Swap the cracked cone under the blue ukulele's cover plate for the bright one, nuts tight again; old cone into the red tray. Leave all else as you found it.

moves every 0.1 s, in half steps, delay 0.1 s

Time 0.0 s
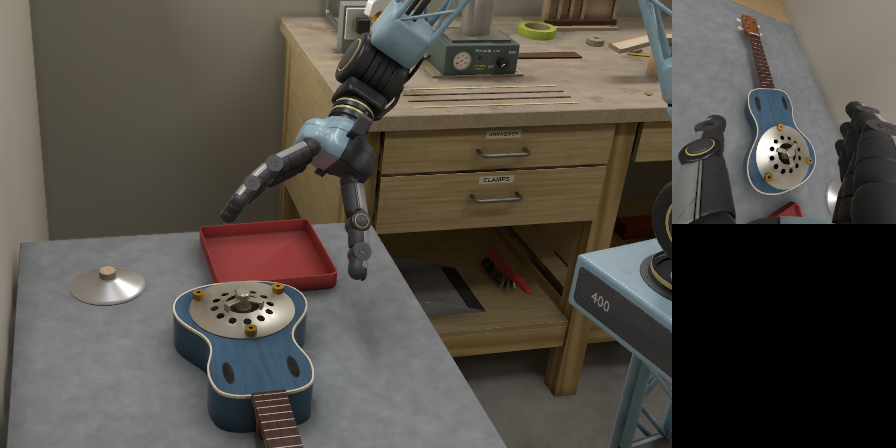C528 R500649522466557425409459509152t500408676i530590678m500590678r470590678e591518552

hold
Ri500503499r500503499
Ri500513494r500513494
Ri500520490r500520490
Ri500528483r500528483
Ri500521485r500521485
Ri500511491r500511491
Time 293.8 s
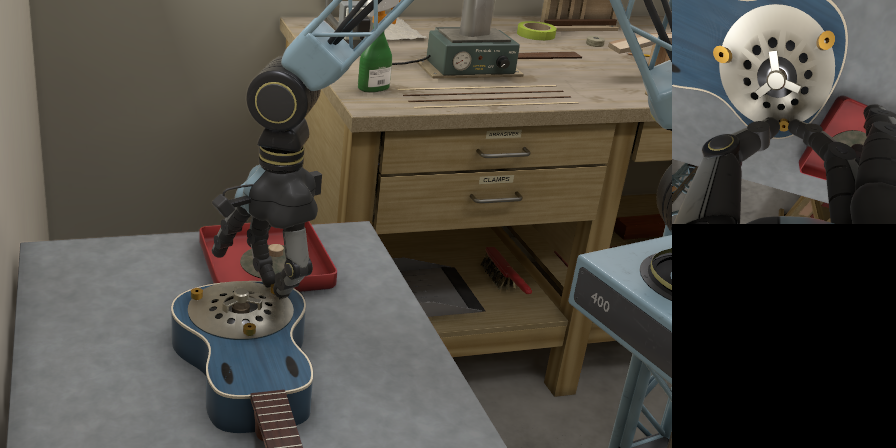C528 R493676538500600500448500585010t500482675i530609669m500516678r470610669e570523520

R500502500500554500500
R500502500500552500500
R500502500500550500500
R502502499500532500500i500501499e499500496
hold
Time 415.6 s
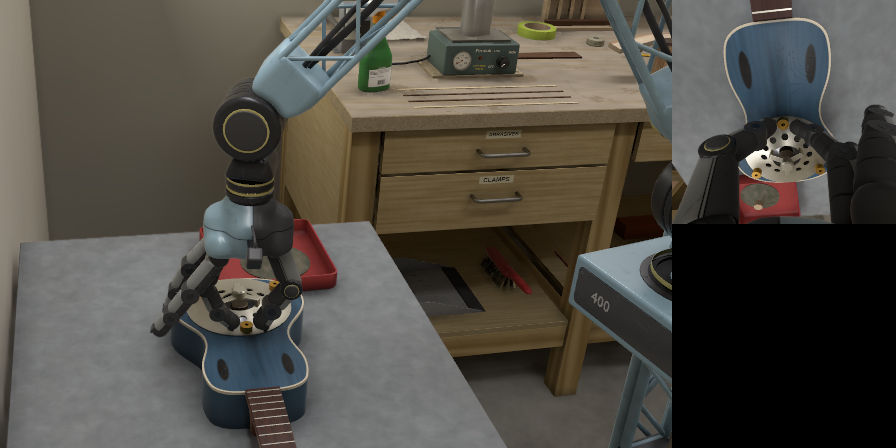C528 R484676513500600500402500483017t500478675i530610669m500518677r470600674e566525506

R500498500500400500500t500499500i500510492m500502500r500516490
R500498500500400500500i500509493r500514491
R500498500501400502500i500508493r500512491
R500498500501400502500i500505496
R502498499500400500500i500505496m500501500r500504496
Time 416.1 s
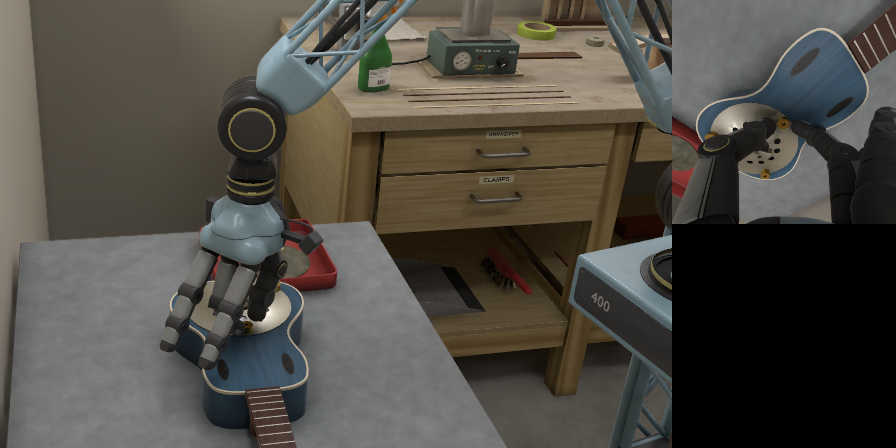C528 R484675512500600500454500411020t500477675i530619662m500520677r470620661e566525516

R502500501500400500500i500505496r500502498
R501500502500400500500i500503497
R500500500501400502500r500501499
R500500500501400502500
R500502500500400500500
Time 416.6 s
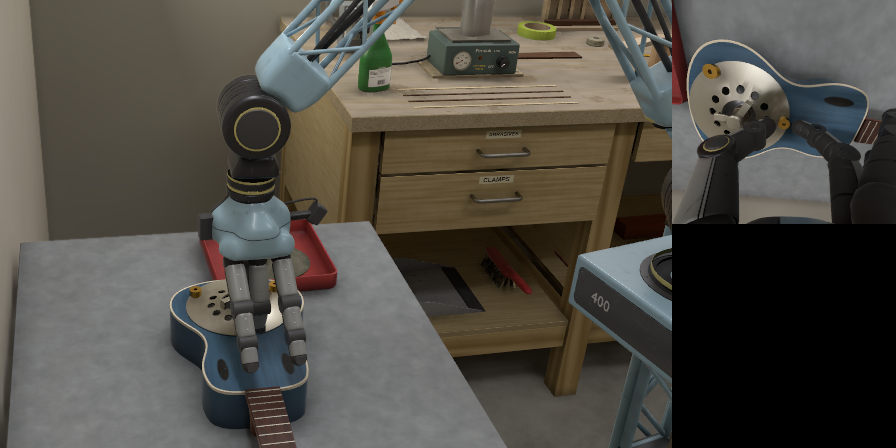C528 R484675513500600500541500409021t500477676i530624657m500521678r470624657e566526527

R500504500500400500500
R500504500500404500500
R502502499500422500500
R500500500500446500500t500501500
R500498500500472500500t500504500m500496500
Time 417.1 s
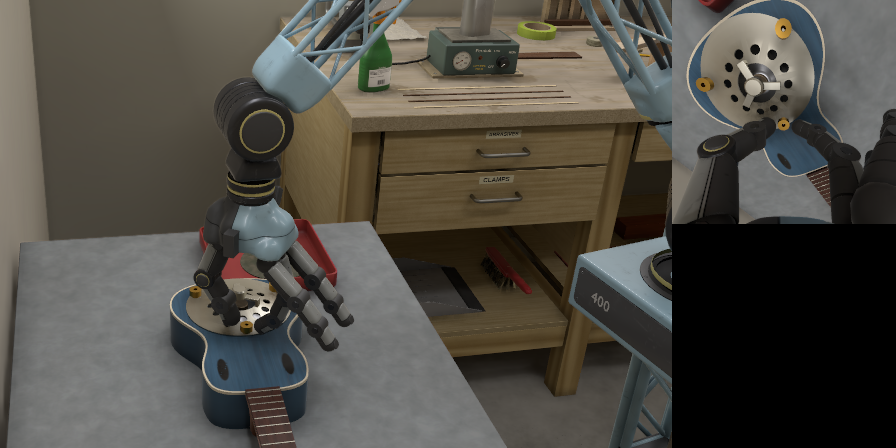C528 R484676513500600500596500471021t500477676i530625657m500521678r470624657e565528537

R500500500500490500500
Rt500504500
Rt500504500m500496500
Rt500501500m500499500
Rt500503499i500495505m500494498r500495504
Ri500493506r500493506
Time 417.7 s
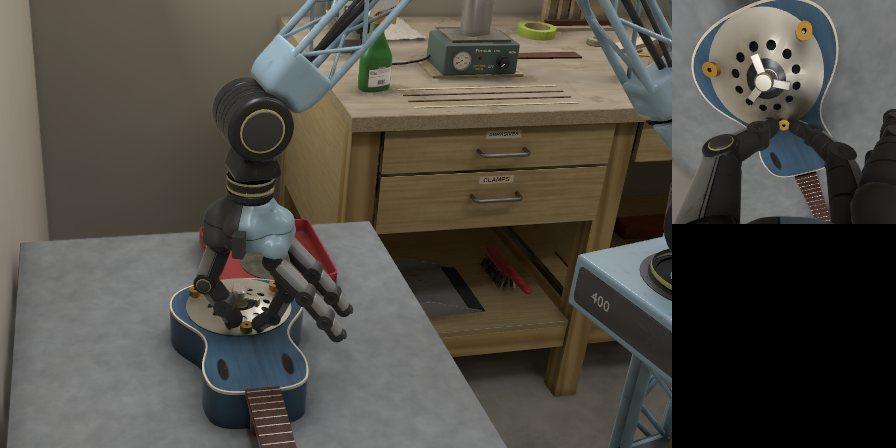C528 R484676513500600500599500484011t500482676i530625657m500517678r470624657e565528538

Rt500504499i500493506m500493498r500492506
Rt500504499i500492506r500492506
R500500500500504500500i500492506r500492506
R500500500500524500500t500504499i500492506r500492505
R500502500500548500500i500492505r500492505
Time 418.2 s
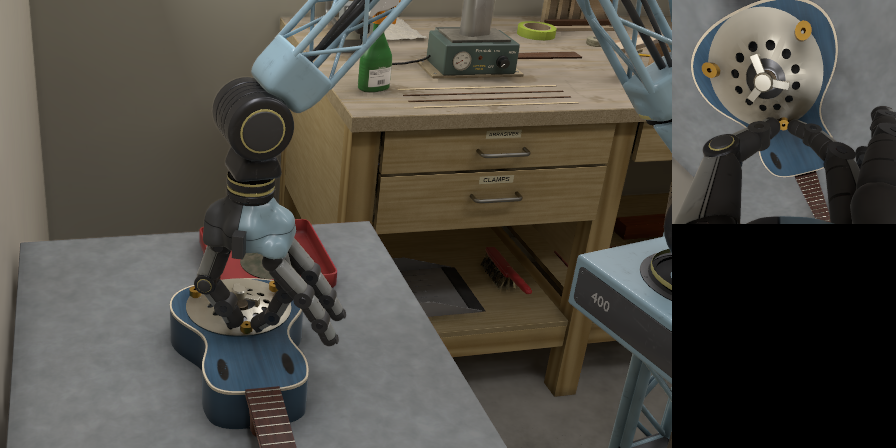C528 R484676513500600500598500482009t500483675i530614666m500515677r470614665e565528538

R500502500500572500500r500492505
R500502500500588500500i500496502r500494504
R499502498500596500500i500495502r500494504
R499502498500598500500i500495503m500494498
R500502500500598500500
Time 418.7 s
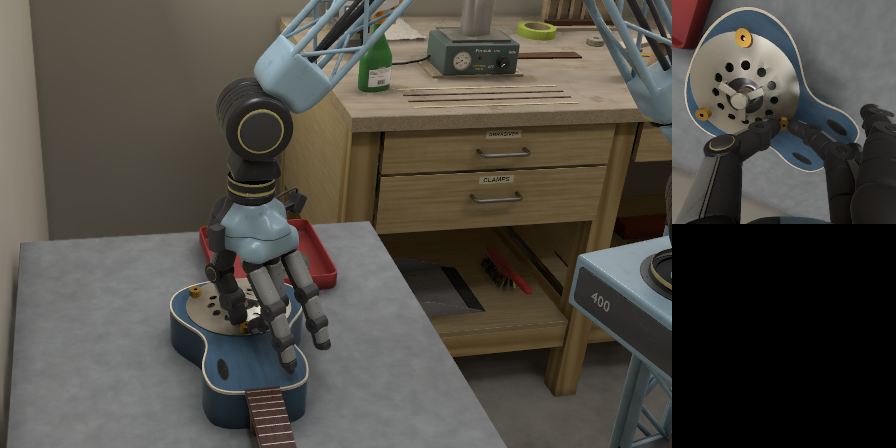C528 R484676513500600500568500427008t500483675i530605671m500515677r470603672e566526530

R500502500499598498500
R498502501499598498500
R498504501500598500500
R500502500500598500500
R500502500500598500500
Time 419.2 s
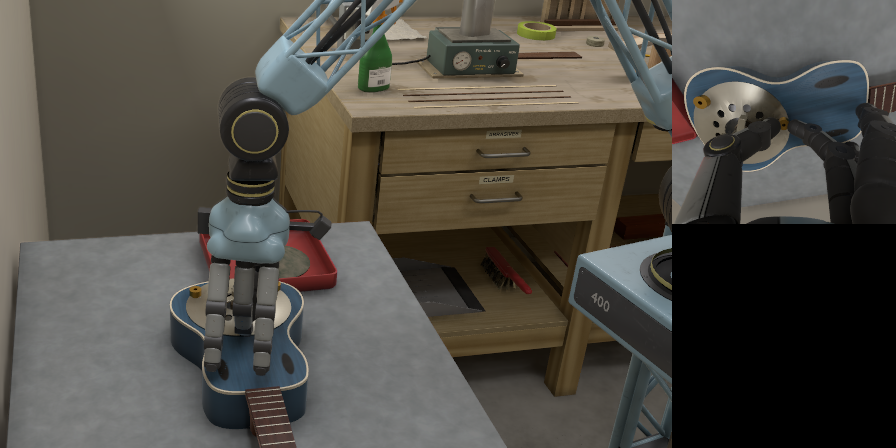C528 R484676513500600500486500401008t500483675i530601674m500515677r470600674e566525521

R498504501499598498500
R498504501499598498500
R498504501500598500500
R500504500500598500500
R500504500500598500500e499504455
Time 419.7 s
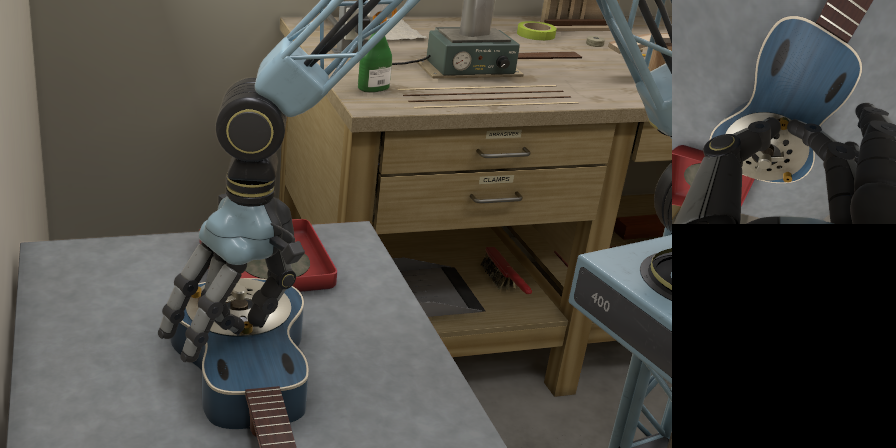C528 R484676513500600500414500448008t500483675i530601674m500515677r470600674e566525511

R501504502499596498500
R500504500499586498500
R501504502500570500500
R500504500500542500500
hold
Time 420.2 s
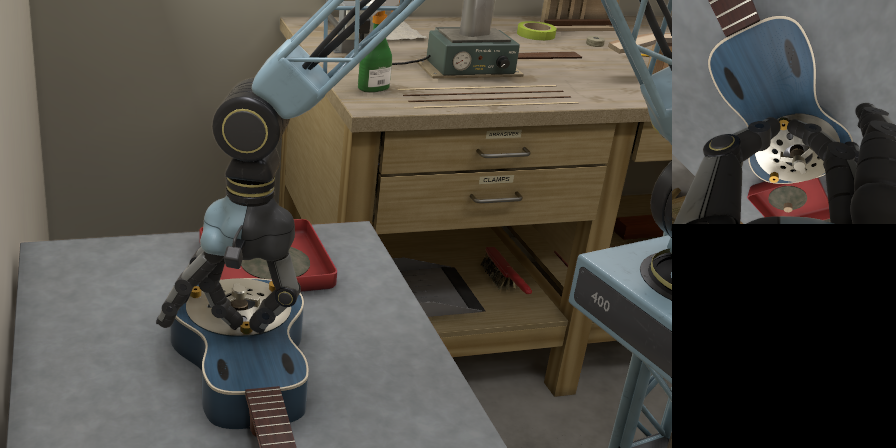C528 R484676513500600500403500525008t500483675i530601674m500515677r470600674e566526502

hold
hold
R500500500500500500500
hold
hold
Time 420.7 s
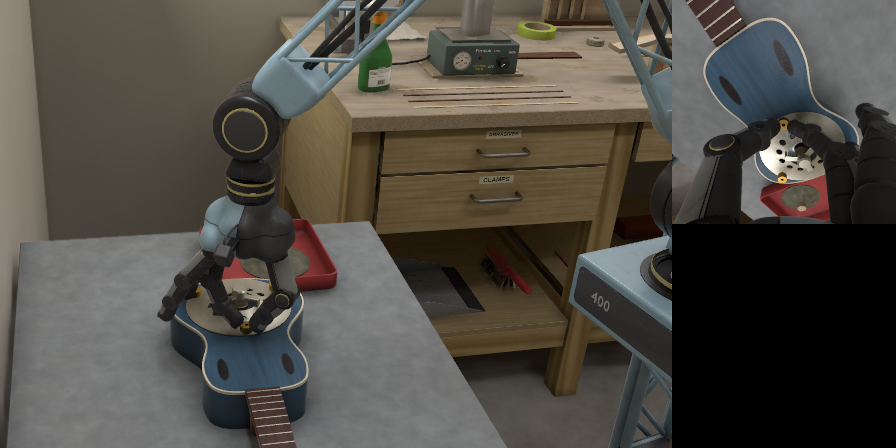C528 R484676513500600500405500532008t500483675i530601674m500514677r470600674e566526501

hold
R500500500500500500500
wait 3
Rt500503499i500499500m500496499
R500504500500498500500t500501500i500499500m500499500
Rt500499500i500501500m500501500
R501504502i500501500
Rt500499500m500501500
R500504500t500499500m500501500
Rt500496500m500503500
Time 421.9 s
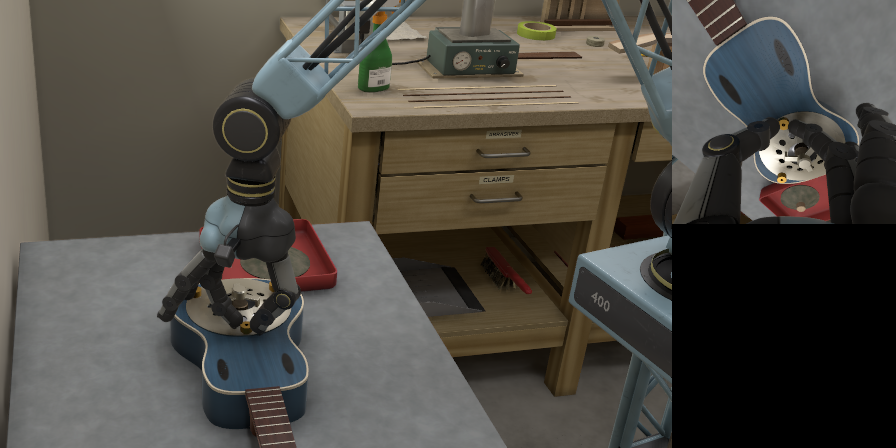C528 R484676513500600499405500532011t500482675i530601674m500516677r470600674e566526501

Rt500495500m500504500
hold
Rt500498500i500505497r500506497
Ri500514491r500515491
Ri500515490r500516490
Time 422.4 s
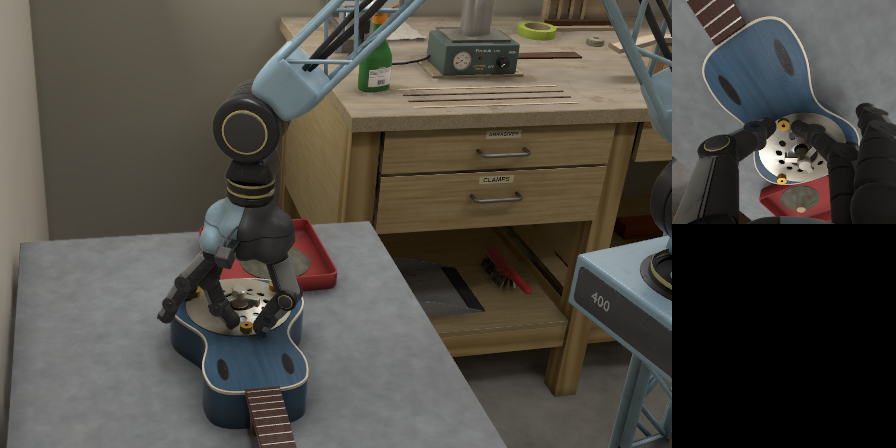C528 R484676513500600499405500532019t500477676i530602673m500520678r470602673e566526501

R500500500502494499500i500514490r500513491
R500498500502472499500i500511491r500509493
R500498500500446500500i500508493r500506495
R500498500500422500500m500501500r500505496
R502500499501408502500i500503498r500504496
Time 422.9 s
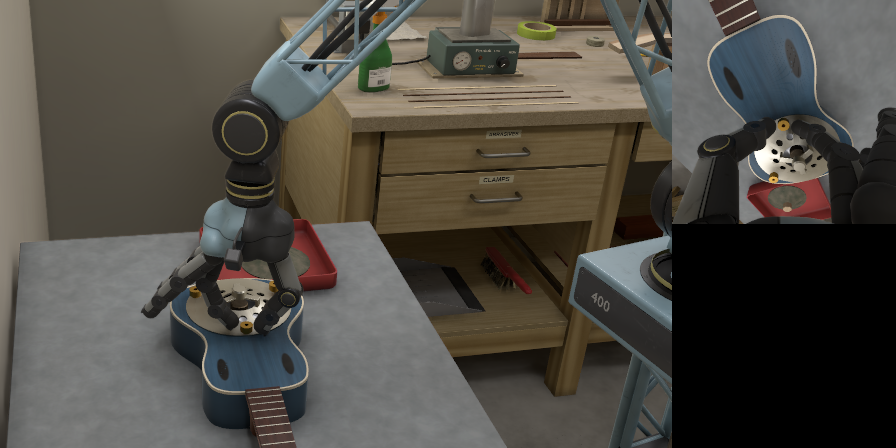C528 R484676513500600500401500513020t500477676i530622659m500520678r470621661e566526503

R502500499501402502500
R502500501500404500500r500503497
R501500502500420500500r500505496
R499500498500442500500
R499498498500468500500r500503497
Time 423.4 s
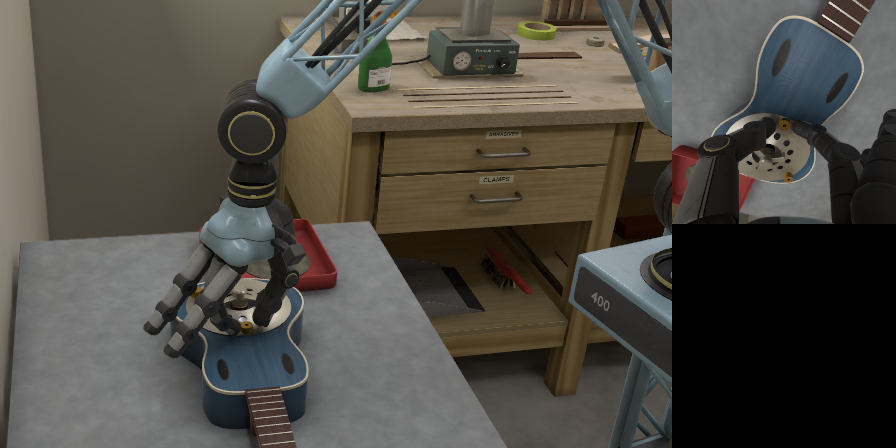C528 R484676513500600500423500436020t500477676i530625657m500521678r470622659e566525512

Rt500501500
Rt500504500m500496500
R500502500
R500502500500500500500t500504500
Rt500504500m500496500
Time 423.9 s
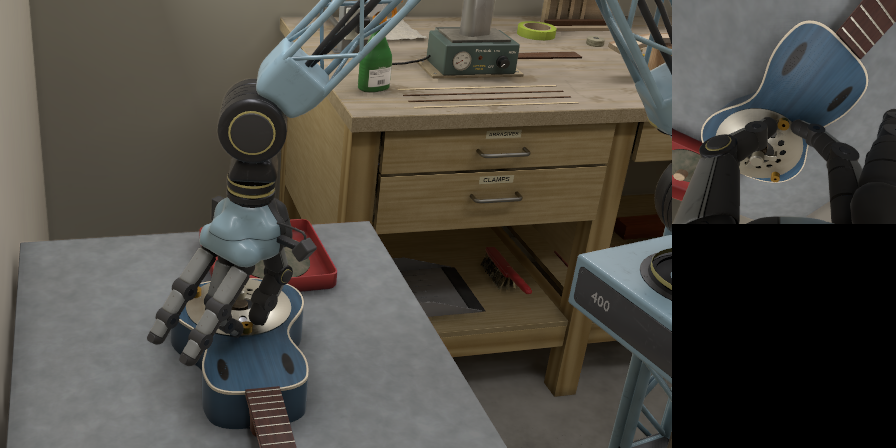C528 R484676512500600500433500426016t500480676i530625657m500519678r470625657e566525513

Rt500501500m500499500r500499501
Rt500503499i500498502m500494498r500496504
Rt500506497i500493506m500491496r500493506
Ri500492507r500493506
Rt500507498i500492507m500491497r500492506
R500502500500502500500i500492506r500492506
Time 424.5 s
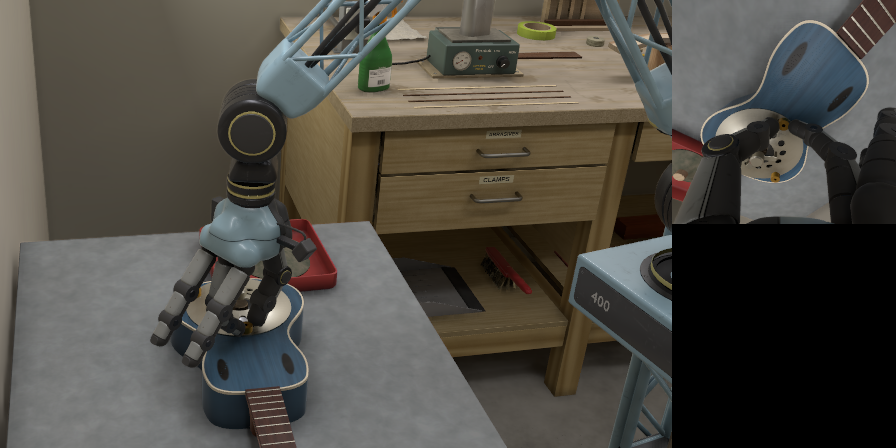C528 R484676513500600500433500426011t500482675i530619662m500516677r470619662e566525513

R500502500500520500500i500492506r500492506
R500502500500540500500i500493505r500492505
R500502500500556500500i500494504r500492505
R500502500498564501500i500498502r500493504
R500502500498566501500i500498501r500492504
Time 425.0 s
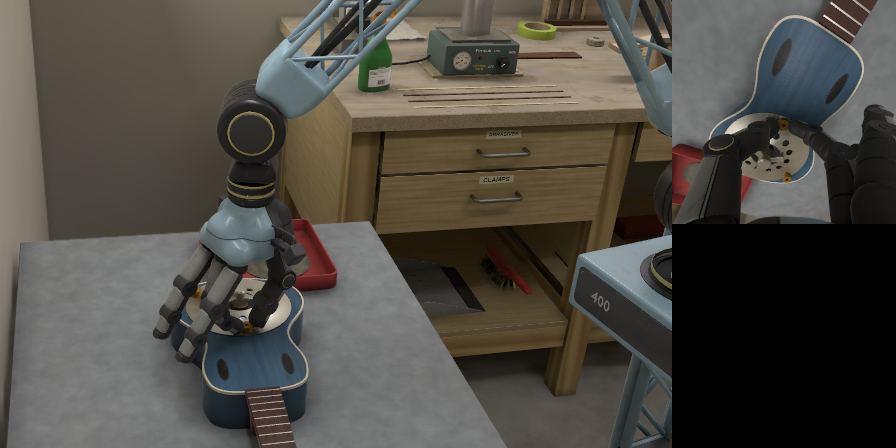C528 R484676513500600500417500444010t500482676i530609670m500516677r470607670e566525511

R500502500499566498500
R500504500499568498500i500500499r500494503
R500504500500568500500r500494503
R500502500500568500500
R500502500500564500500
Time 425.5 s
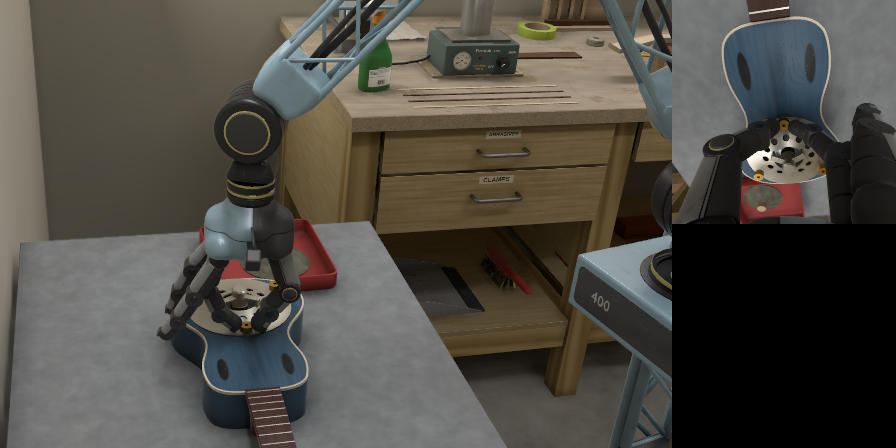C528 R484676513500600500400500500010t500482676i530602674m500516677r470598675e566526505

R500502500500544500500
hold
hold
hold
Rt500503499i500503498m500495499
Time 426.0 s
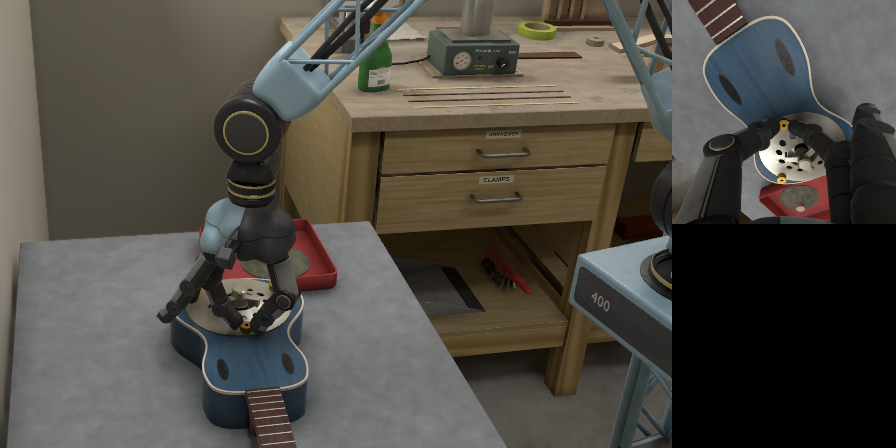C528 R484676513500600500405500531010t500483675i530602674m500516677r470595676e566526501

R500500500t500501500i500501500m500499500
Rt500499500m500501500
R500500500500498500500i500501499
R500500500500476500500t500499500m500501500
R500500500500450500500t500498500
R500500500500424500500t500496500i500502499m500503500r500505497
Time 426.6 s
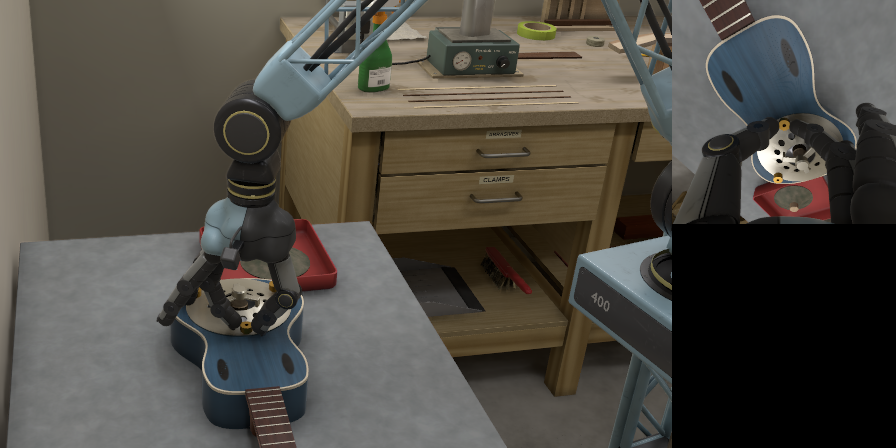C528 R484676513500600500402500520013t500481676i530602674m500518678r470595676e566526502

R500500500500408500500t500495500i500501500
R500500500501402502500t500497500i500501500r500505498
R500500500501402502500t500499500i500510493r500512494
R500500500500418500500r500515491
R500498500500440500500i500516488r500516489
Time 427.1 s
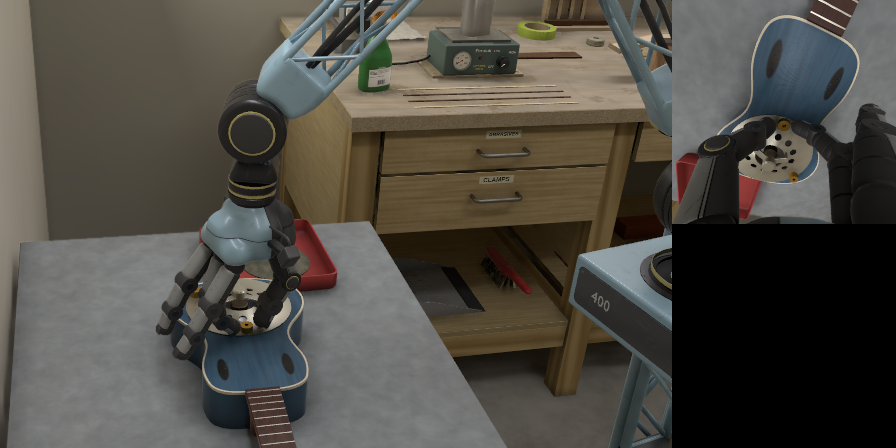C528 R484676512500600500419500442020t500477676i530606671m500521678r470606671e566525511

R500500500500466500500i500512491r500514490
R500500500500486500500t500501500i500515488r500512491
Rt500505500m500496500
hold
Rt500505500m500496500
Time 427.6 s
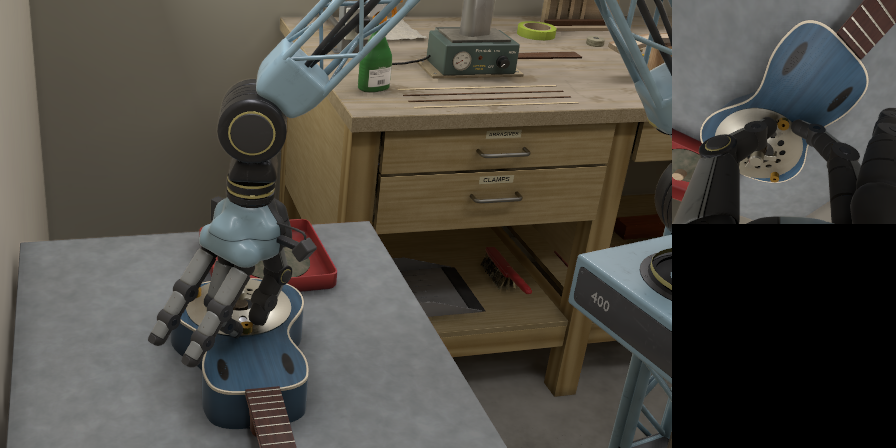C528 R484676513500600500433500426016t500479676i530623658m500519678r470624658e566525514

Rt500501500m500499500
Rt500504498i500499501m500495498r500499501
Rt500507497i500495504m500489496r500495504
Rt500510496i500491508m500485494r500492506
Rr500493506
Rt500510496i500492506m500486494r500492506
R502502499500502500500t500507498i500492506m500491497r500492506
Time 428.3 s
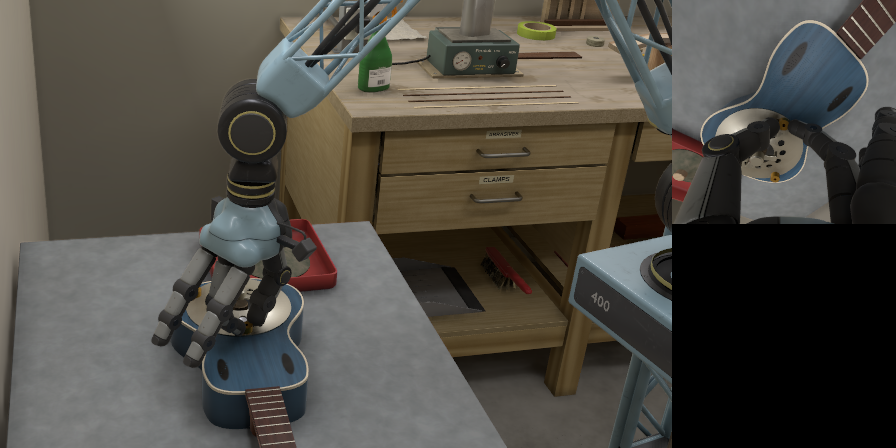C528 R484676513500600500433500426010t500482675i530618663m500515677r470618663e566525514

R502502499500518500500t500504499i500495503m500495499
R500502500500538500500i500498501r500496503
R500504500499554498500
R500504500499562498500i500499500m500494498r500500499
R500504500500566500500i500499500r500502498
